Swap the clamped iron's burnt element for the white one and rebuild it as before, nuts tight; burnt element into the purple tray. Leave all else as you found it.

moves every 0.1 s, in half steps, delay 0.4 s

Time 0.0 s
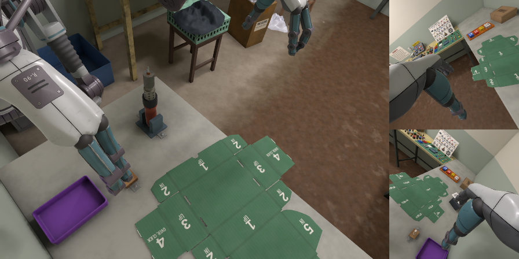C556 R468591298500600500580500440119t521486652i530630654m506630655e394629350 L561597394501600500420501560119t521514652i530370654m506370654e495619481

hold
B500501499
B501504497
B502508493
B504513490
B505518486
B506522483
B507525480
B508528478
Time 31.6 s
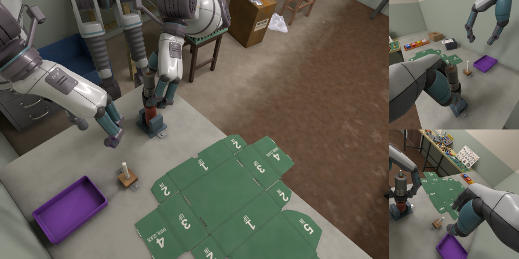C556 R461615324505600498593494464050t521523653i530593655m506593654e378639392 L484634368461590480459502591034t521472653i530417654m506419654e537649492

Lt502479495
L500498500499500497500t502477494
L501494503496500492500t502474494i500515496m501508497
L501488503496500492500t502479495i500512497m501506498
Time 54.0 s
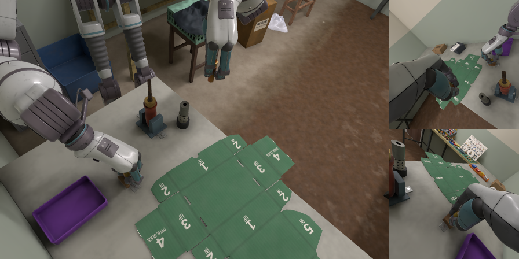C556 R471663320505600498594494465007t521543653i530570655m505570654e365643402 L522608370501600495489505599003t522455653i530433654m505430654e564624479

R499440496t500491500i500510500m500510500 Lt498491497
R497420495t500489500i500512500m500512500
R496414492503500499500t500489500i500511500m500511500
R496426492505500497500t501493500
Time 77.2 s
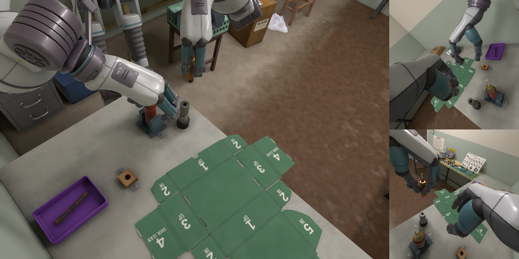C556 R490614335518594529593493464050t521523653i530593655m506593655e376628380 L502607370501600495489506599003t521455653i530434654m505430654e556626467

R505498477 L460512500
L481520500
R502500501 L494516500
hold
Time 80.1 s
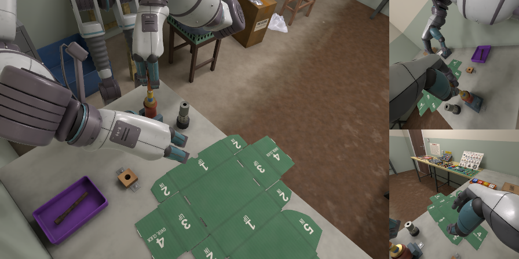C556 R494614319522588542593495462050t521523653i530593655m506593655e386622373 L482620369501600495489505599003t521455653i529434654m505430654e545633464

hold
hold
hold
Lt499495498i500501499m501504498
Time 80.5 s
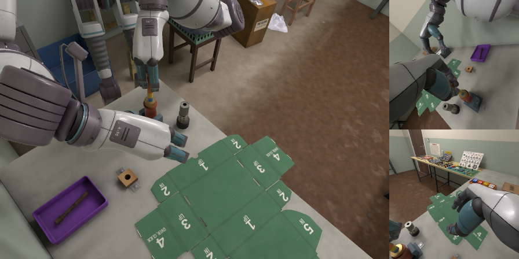C556 R494613319522588542593495462050t521523653i530593655m506593655e386622373 L482622369501600495489506599003t521455653i529434654m505430654e545635467

Lt500499500i500501500m500501500
L501500498500498500500t500501500i500499500m500499500
Li500499500
Lt500501500i500498500m500499500
L502500501500498500500i500498500m500499500
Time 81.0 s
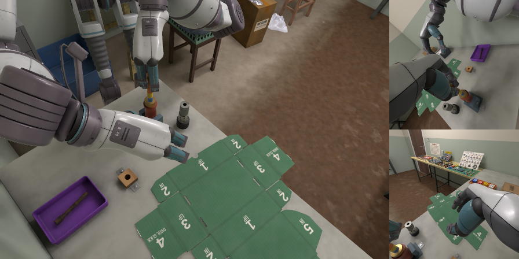C556 R494614319522588542593495462050t521523653i530593655m506593655e386622373 L482622369501600495489506599004t521456653i530434654m505429654e545635467

L504488501t500505499i500494500m500495499
L512476502t500510500i500486500m500491499e512486487
L527462502t500512500i500484500m501488500
L544458506t500512501i500486501m501489501
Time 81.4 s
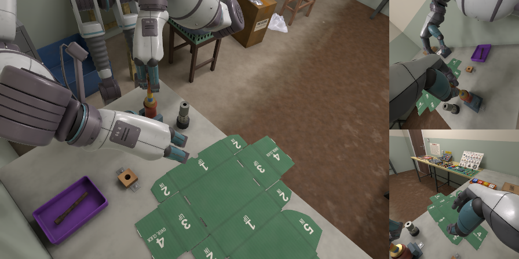C556 R494614319522588542593495462050t521523653i530593655m506593655e386622373 L482622369501600495488506599008t521458653i530432654m505427655e544635466

L556464507499498504500t501511500i500489500m501490500
L560478509499496508500t501511500i500490500m500490500
L556494509498492514500t500511500i500489500m500489500
L549506509496488518500t500511500i500489500m500489500
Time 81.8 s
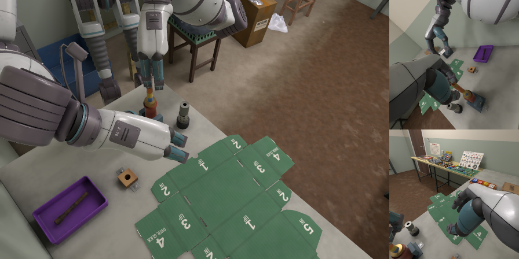C556 R494614319522588542593495462050t521523653i530593655m506593655e386622373 L486617369501600494487506599030t521468653i530418654m505417654e546633465

L549522511495486522500t500511500i500489500m500489500
L553536513494484525500t500511500i500489500m500489500
L556560514494482525500t500508500i500491500m500492500
L555580513494482525500i500495500
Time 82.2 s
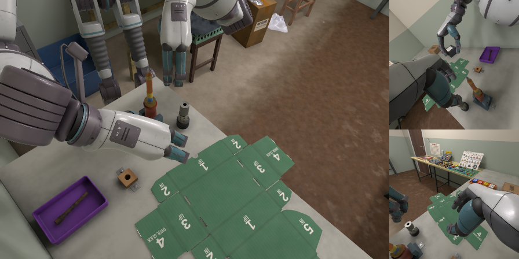C556 R494613319522588542593495462050t521523653i530593655m506593655e386622373 L497613371494600493483506598056t521481653i530405655m506404654e552631470

L551596512495484523500
L545598510495486522500
L537592510496488518500
L531582508495490515500
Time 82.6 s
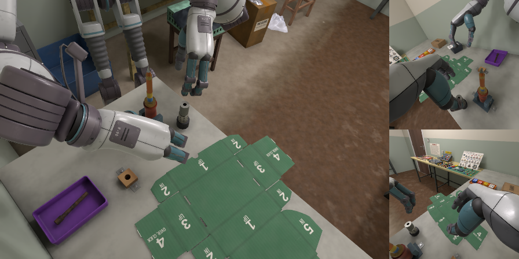C556 R494614319522588542592495462050t521523653i530593655m506593655e386622373 L507622373478597488471505596080t521493653i530392655m506392654e552638486

L521562507496492511500
L515542505498494508500
L508520502
hold
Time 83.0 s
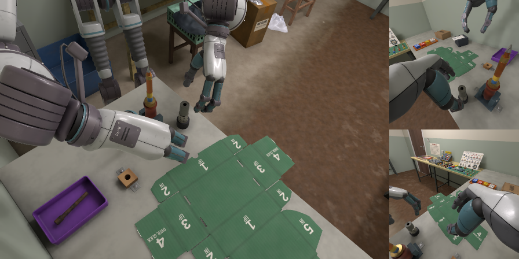C556 R494613319522588542592495462050t521523653i530593655m506593655e386622373 L515640375465592483462503593082t521493653i530391655m506391654e548645506

hold
hold
L495510496t500495500i500504500m500504500
L489524494t500494500i500505500m500505500
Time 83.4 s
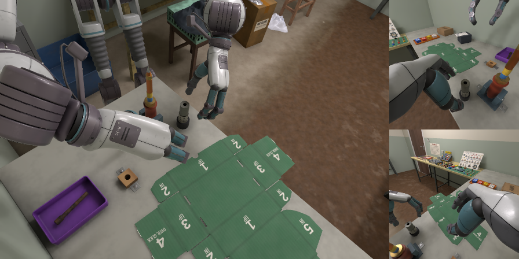C556 R494613319522588542593495462050t521523653i530593655m506593655e386622373 L518648376461590480459502591082t521493653i530391655m506391654e545647515

L482540492t500494500i500505500m500505500
L476550490t500495500i500505500m500505500
L475556488t500496500i500505500m500505500
L475554488t500496500i500505500m500505500
L482544492t500496500i500505500m500505500
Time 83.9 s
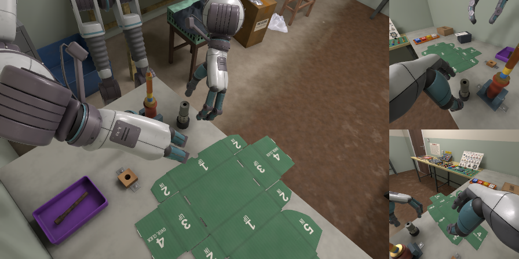C556 R494613319522588542593495462050t521523653i530593655m506593655e386622373 L517650375461590480459502591075t521490653i530394655m506394654e544648515

L485532495t500496500i500505500m500505500
L489524494t500496500i500505500m500505500
L491520495t500496500i500505500m500505500
Lt500496500i500505500m500505500
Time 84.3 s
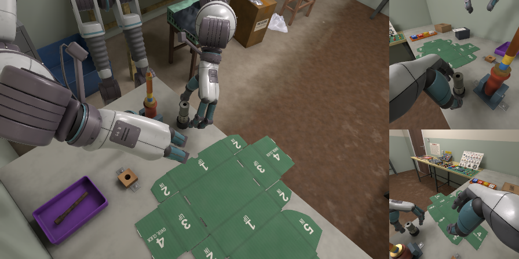C556 R494613319522588542593495462050t521523653i530593655m506593655e386622373 L511662372461590481459502591063t521484653i530401655m506401654e537651516

Lt500496500i500505500m500505500
Lt500496500i500505500m500505500
Lt500496500i500505500m500505500
Lt500496500i500505500m500505500
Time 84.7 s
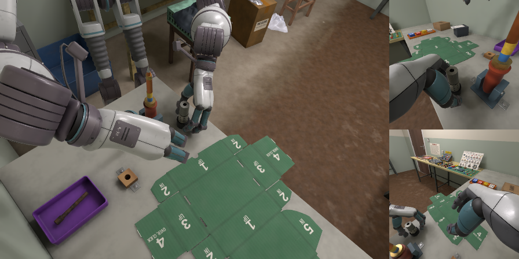C556 R494613319522588542593495462050t521523653i530593655m506593655e386622373 L509666371461590481459502591054t521480653i530406655m506406654e535652516

Lt500496500i500505500m500505500
Lt500496500i500505500m500505500
Lt500501500i500499500m500505500
Lt500494499i500504499m500501499
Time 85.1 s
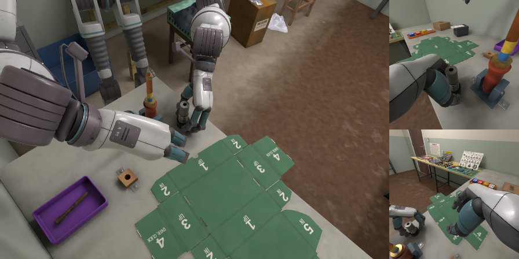C556 R494613319522588542593495462050t521523653i530593655m506593655e386622373 L509666371461590480459502591043t522476653i530412655m506412654e535652516

Lt501480496i500512497m500504498
Lt502472493i500517495m500506497
Lt502475494m500507498
Lt502474493i499518495m500509497
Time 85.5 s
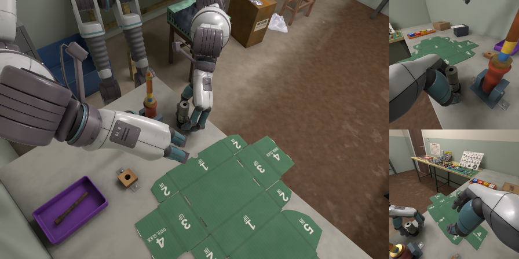C556 R494613319522588542593495462050t521523653i530593655m506593655e386622373 L509666371461590480459502591037t522474654i530415655m506417655e535652516

L500498500
L500486500t503473493i499518495
L500468500i500519494
L501442498t503470492i500520494m501509497e519490481
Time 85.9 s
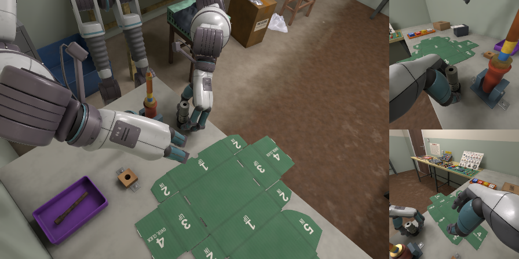C556 R494613319522588542593495462050t521523653i530593655m506593655e386622373 L509666371461590480459502591034t521472653i530416654m506418654e535652516

L500420500t503468491i500522494m501510497e524486470
L499400497502500501500t504465489i500523493m501511496e527484454
L494392498506500502500
L491386495507500504500
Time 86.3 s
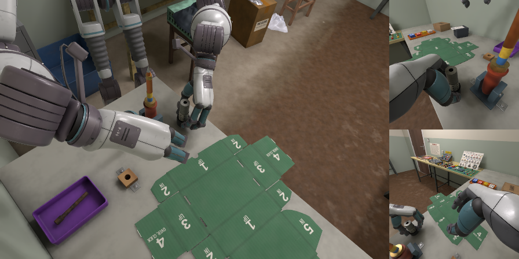C556 R494613318522588542593495462050t521523653i530593655m506593655e386622373 L509662371461590480459502591034t521472653i530417654m505418654e536652515

L487386494509502505500
L483388493511502506500
L482388492513502504500
L480388491515500505500
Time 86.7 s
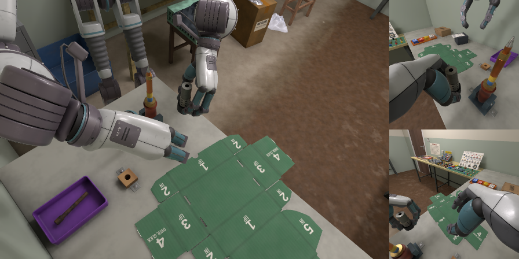C556 R494613319522588542593495462050t521523653i530593655m506593655e386622373 L508640371460590482459500591033t521471653i531417655m506418654e542648503

L476388490515500507500e517450388
L470396490515500507500e544428401
L461412490513502506500e568408417
L454440487511500504500e569410436
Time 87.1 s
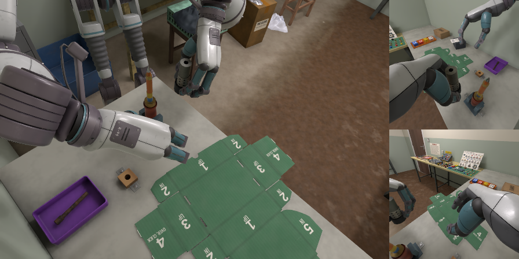C556 R494614319522588542593495462050t521523653i530593655m506593655e386622373 L505617370457590490459491591033t521471653i531417655m506418654e545642483

L446466485509500505500e552424449
L440486485507500504500e540436460
L442498486505500504500e531446468
L457510490503500503500e516470482
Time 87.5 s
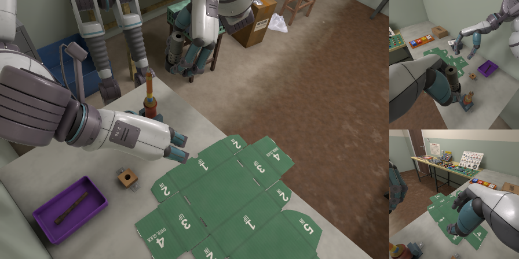C556 R494613318522588542593495462050t521523653i530593655m506593655e386622373 L498601369454589497460483590033t521471653i531417655m506418654e552630469

L477514495
L492512498501500503500
hold
Li498524492
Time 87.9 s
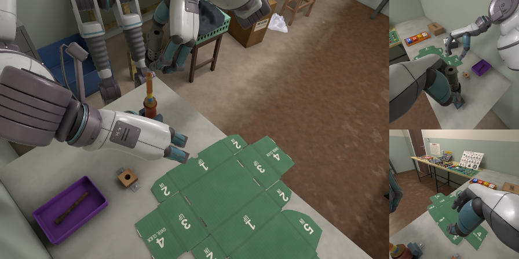C556 R494614318522588542593495462050t521523653i530593655m506593655e386622373 L486599366453588501460477589033t521471653i531417655m506418654e561616460

L500500500
hold
hold
L500510500499500497500
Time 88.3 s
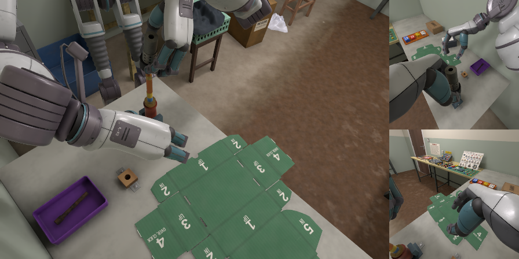C556 R494613319522588542593495462050t521523653i530593655m506593655e386622373 L485601366452588502460476589033t521471653i531417655m506418654e561616459

L499518502
L499524502501502498500
L501524503501502498500
L502526501
L500524500
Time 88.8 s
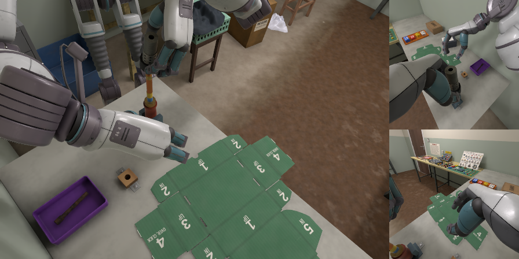C556 R494613318522588542593495462050t521523653i530593655m506593655e386622373 L485602366453588502460477589033t521471653i530417655m506418654e561617460

L500524500
L499522502498500499500
L499516504491500495500
L496508507483500493500
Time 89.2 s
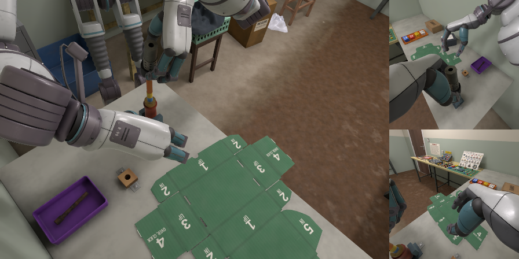C556 R494614318522588542593495462050t521523653i530593655m506593655e386622373 L485607366453588502461477589033t521471653i530417655m506418654e561618462

L494504511480500491500
L496504511478500491500
L496506511476500490500
L494510511476500490500
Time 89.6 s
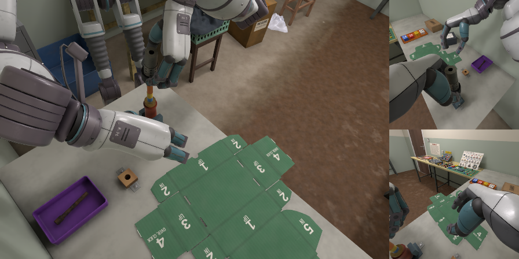C556 R494614318522588542593495462050t521523653i530593655m506593655e386622373 L485611366455589499460481590033t521471653i530417655m506418654e561621467

hold
L499502504494500498500
hold
L500502500
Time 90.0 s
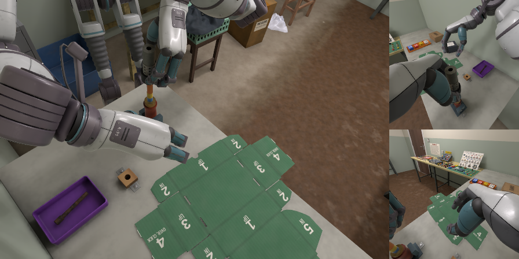C556 R494613319522588542593495462050t521523653i530593655m506593655e386622373 L484612368461591484460498592033t521471653i530417655m506418654e563624474

hold
hold
hold
L500500500
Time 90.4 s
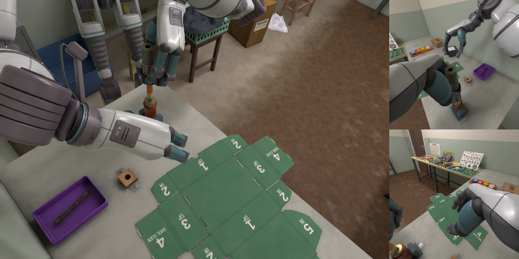C556 R494613319522588542593495462050t521523653i530593655m506593655e386622373 L484613368463591480460503591033t521471653i530417655m506418654e563625476

L500506500
L500510500
L500512500
L500510500
L500512500e504500508
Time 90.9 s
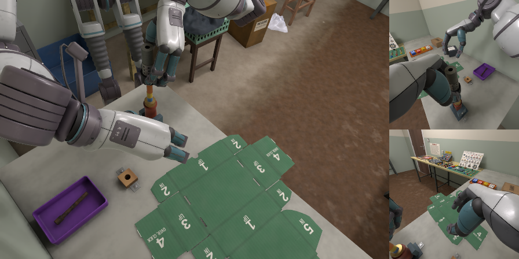C556 R494613318522588542593495462050t521523653i530593655m506593655e386622373 L484614368463591480460503591033t521471653i530417655m506418654e562625476

L500512500
L502510501
L500510500
L500512500
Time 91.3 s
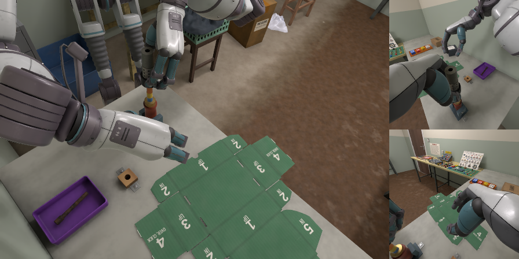C556 R494614319522588542593495462050t521523653i530593655m506593655e386622373 L484616368463591480460503591033t521471653i530417655m506418654e562626477

L500512500
L500512500
L500510500
L499512502
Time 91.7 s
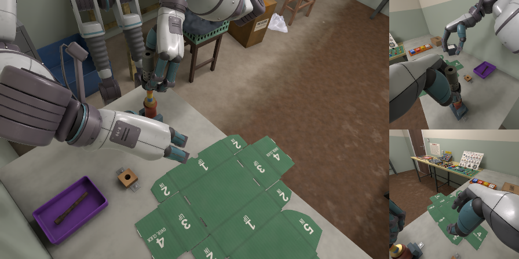C556 R494614319522588542593495462050t521523653i530593655m506593655e386622373 L484619368463591480460503591033t521471653i530417655m506418654e562626479

L499510502
L500510500
L501510498
L503510497
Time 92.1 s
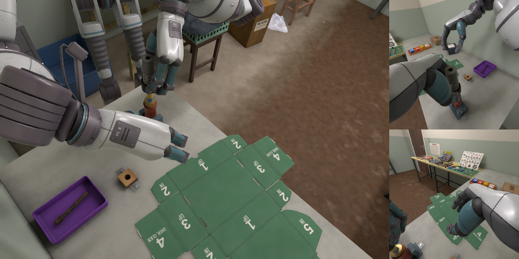C556 R494614319522588542593495462050t521523653i530593655m506593655e386622373 L484621368463591480460503591033t521471653i530417655m506418654e562627480

L504510499
L503508503500498500500
L500508506
L494506505
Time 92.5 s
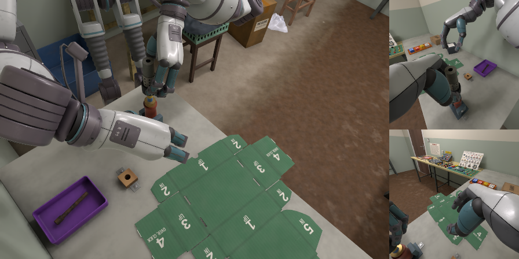C556 R494613319522588542593495462050t521523653i530593655m506593655e386622373 L484624368463591480460503591033t521471653i530417655m506418654e562628481

L493506502
L495506496
L498508493
L502508494
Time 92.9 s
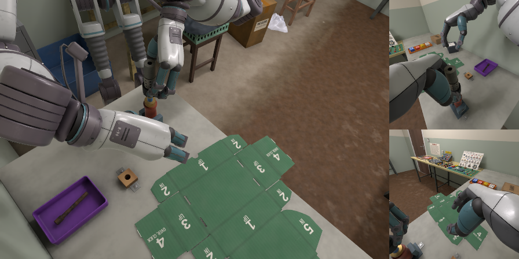C556 R494613319522588542593495462050t521523653i530593655m506593655e386622373 L484625369463591480459503591033t521471653i530417655m506418654e562629483

L507508498
L508506502
L505506506
L498506508
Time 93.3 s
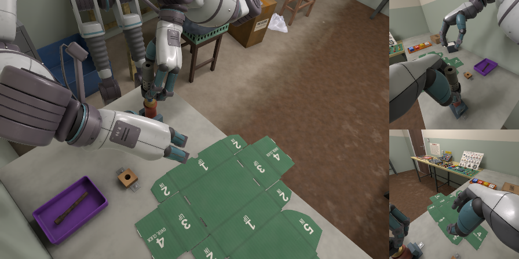C556 R494614318522588542593495462050t521523653i530593655m506593655e386622373 L483627368463591480459503591033t521471653i530417655m506418654e561630483

L494506505
L492506499
L495506494
L501506492
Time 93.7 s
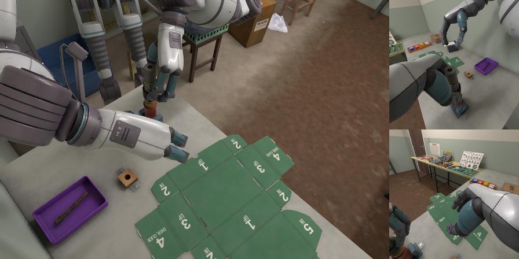C556 R494613319522588542593495462050t521523653i530593655m506593655e386622373 L484628368463591480459503591033t521471653i530417655m506418654e561630484

L506506495e508494502
L508506501
L507508504
L502508507
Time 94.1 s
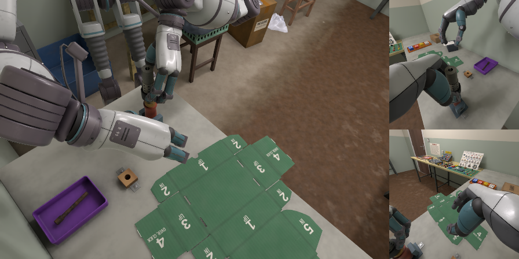C556 R494614319522588542593495462050t521523653i530593655m506593655e386622373 L483630368463591480459503591033t521471653i530417655m506418654e560631485

L496508505
L492508504
L494508500
L499506497
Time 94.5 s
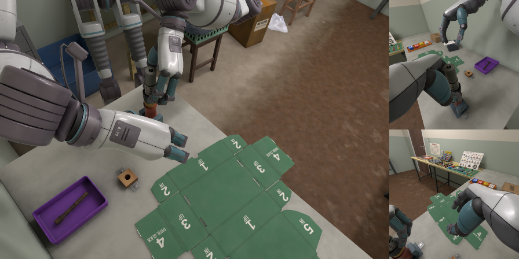C556 R494614319522588542593495462050t521523653i530593655m506593655e386622373 L484631368463591480459503591033t522471653i530417655m506418654e561630486

L504504495
L503506497
L502508501
L500508500
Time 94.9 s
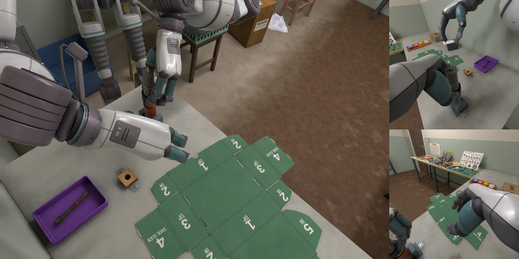C556 R494614319522588542593495462050t521523653i530593655m506593655e386622373 L483633369463591480459503591033t522471653i530417655m506418654e561631487

L502508501500504500500
L500508500500512500500
L501506498500522500500
L501500498500494500500
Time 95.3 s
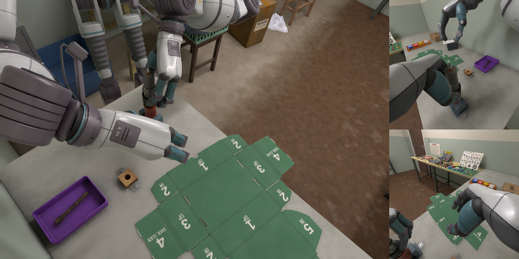C556 R494613319522588542593495462050t521523653i530593655m506593655e386622373 L484634368463591480459503591033t522471653i530417655m506418654e561631487

hold
L500494500
hold
L503496499
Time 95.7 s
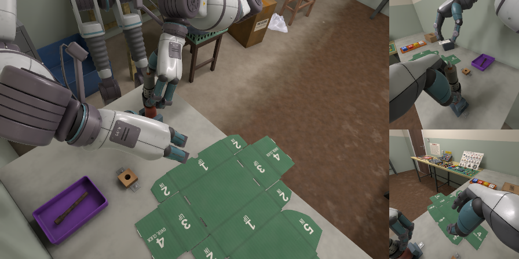C556 R494614319522588542593495462050t521523653i530593655m506593655e386622373 L484635368461591484467503594033t523472653i530417655m506419654e563630488

hold
L501498498500504500500
L501500498500512500500
L503500499500520500500
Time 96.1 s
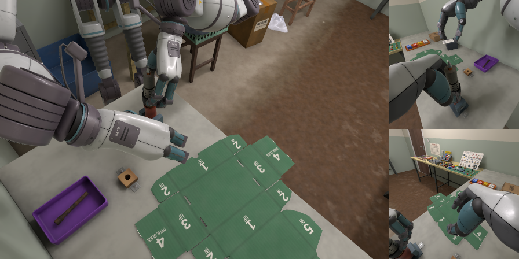C556 R494613318522588542593495462050t521523653i530593655m506593655e386622373 L484635368462591481460503592033t521472653i530417655m506418654e561631488

L503502499500526500500
L501500496500532500500
L501500496500534500500e534466498
L501500496499534502500
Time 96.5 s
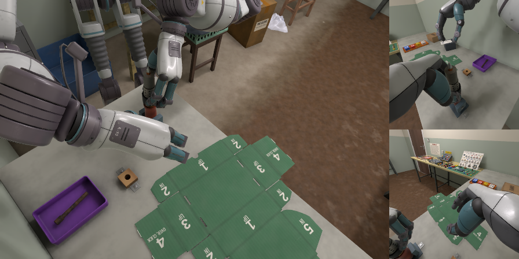C556 R494613319522588542593495462050t521523653i530593655m506593655e386622373 L484634368462591483465503594033t522472653i530417655m506419654e562630487

L501500498499534502500
L501502498499534502500
L501500498500534500500
L501500498500528500500
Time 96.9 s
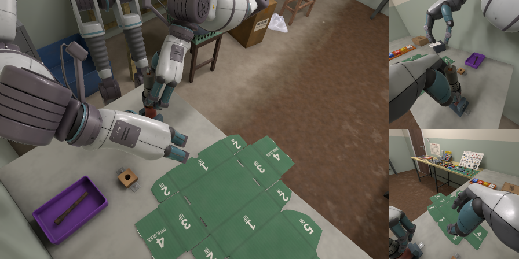C556 R494613319522588542593495462050t521523653i530593655m506593655e386622373 L484635368459591491486503599033t522472653i530417655m506419654e567625487

hold
hold
hold
Lt501480495i499514496m501505498
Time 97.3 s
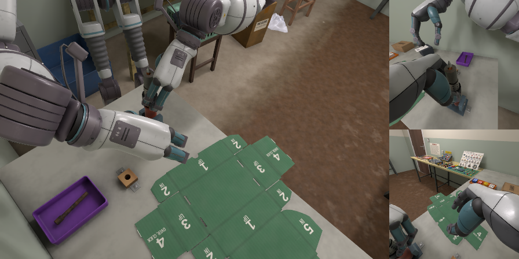C556 R494614318522588542593495462050t521523653i530593655m506593655e386622373 L483635368459591501509503600033t523472653i530417655m506419654e572619486

L504500499501500503500t500498500i500501500m500501500
L518502491504500514500t500501500i500499500m500499500
L535504482504500527500
L548508482504498535500t499499500i500499500m500499500
L550508487506498535500t499498499i500498500m500498500
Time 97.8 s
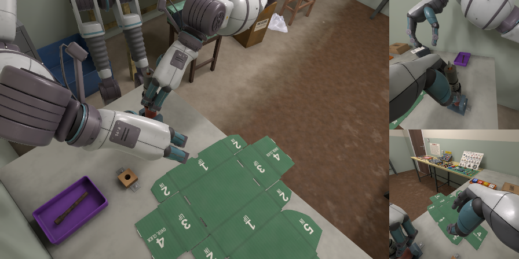C556 R494613318522588542593495462050t521523653i530593655m506593655e386622373 L483635368458591502513503599035t523472653i529416655m506419654e573618485

L547510496506500535500t500501499i500495500m500495500
L542508507504500533500t499501500m500495501e504506539
L510508522503498522500t499499500m500496501e504506539
L473502531501496509500m500497500
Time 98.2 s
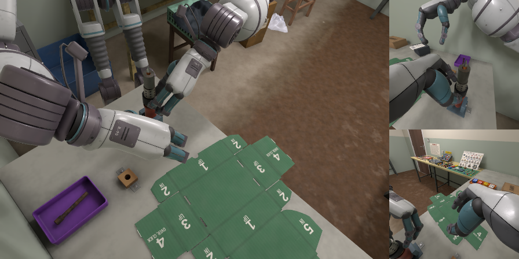C556 R494613319522588542593495462050t521523653i530593655m506593655e386622373 L490635366443582505512503599038t523475654i530415655m506418654e573619489

L432502529
L413502516500498500500m500499500
L415502498t500499500
L433502485500498500500i501506499
